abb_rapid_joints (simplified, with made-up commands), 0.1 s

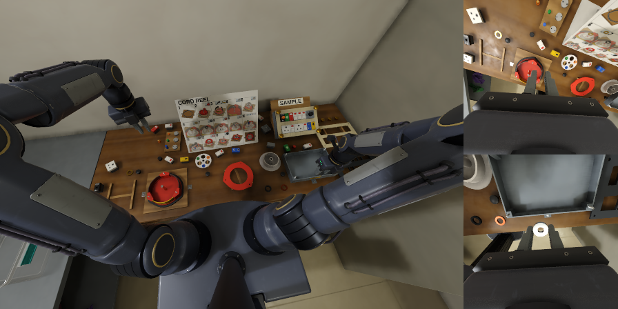R joints 61 16 11 120 -31 32 -26, 255 -466 929, 0 0 -100, 0 -100 0, 31. L joints -10 21 -11 90 -17 70 21, 472 261 1117, 0 0 -100, 27 -96 0, 16. Torso joints 591. Base. Camera 38 -11 1588, 49 -8 -87, -16 -99 0
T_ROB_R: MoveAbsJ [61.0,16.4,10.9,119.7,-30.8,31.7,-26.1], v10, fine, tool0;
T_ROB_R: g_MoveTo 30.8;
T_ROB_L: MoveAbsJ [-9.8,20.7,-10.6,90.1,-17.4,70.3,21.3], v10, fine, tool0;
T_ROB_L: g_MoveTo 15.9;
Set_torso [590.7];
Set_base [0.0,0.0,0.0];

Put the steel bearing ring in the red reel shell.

T_ROB_R: MoveAbsJ [52.4,14.8,9.0,127.0,-36.2,28.9,-13.3], v400, fine, tool0;
T_ROB_R: g_MoveTo 24.9;
